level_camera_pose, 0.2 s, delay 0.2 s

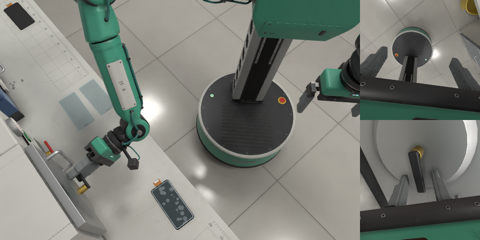R -287 835 213, -75 20 -63, -16 -98 -13, 40. L 326 614 306, 0 100 0, -100 0 8, 110. Camera 1909, 0 91 41, 100 0 0
R428709303425520437484402487040 L582653327500600500400500508110

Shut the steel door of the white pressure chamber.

R428709303425520437485402487040 L581653326
